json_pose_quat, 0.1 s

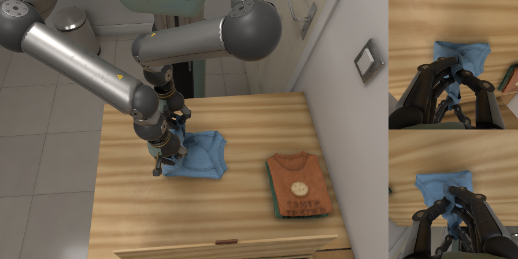R 485 88 138, -9 13 -99, 8 -99 -13, 5, tips 0 -14 145, 23 1 146, 0 9 147, -23 0 146. L 360 78 138, 7 16 -99, -9 98 15, 5, tips 0 14 145, 23 -3 146, 0 -9 147, -23 0 146. Base. Camera 791 221 925, -46 -9 -88, -16 99 -2
{"right": {"position": [0.485, 0.088, 0.138], "rotation": [0.066, -0.996, -0.041, 0.041], "gripper": 0.005, "thumb": [0.000, -0.014, 0.145], "index": [0.023, 0.001, 0.146], "middle": [0.000, 0.009, 0.147], "ring": [-0.023, 0.000, 0.146]}, "left": {"position": [0.360, 0.078, 0.138], "rotation": [0.036, -0.045, 0.995, 0.076], "gripper": 0.005, "thumb": [0.000, 0.014, 0.145], "index": [0.023, -0.003, 0.146], "middle": [0.000, -0.009, 0.147], "ring": [-0.023, 0.000, 0.146]}, "base": [0.000, 0.000, 0.000]}

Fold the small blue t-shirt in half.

{"right": {"position": [0.482, 0.127, 0.116], "rotation": [0.077, -0.995, -0.042, 0.038], "gripper": 0.000, "thumb": [0.000, -0.007, 0.142], "index": [0.023, -0.003, 0.145], "middle": [0.000, 0.005, 0.145], "ring": [-0.023, -0.004, 0.144]}, "left": {"position": [0.356, 0.117, 0.117], "rotation": [0.033, -0.044, 0.994, 0.090], "gripper": 0.000, "thumb": [0.000, 0.006, 0.142], "index": [0.023, -0.001, 0.145], "middle": [0.000, -0.004, 0.145], "ring": [-0.023, 0.003, 0.144]}}
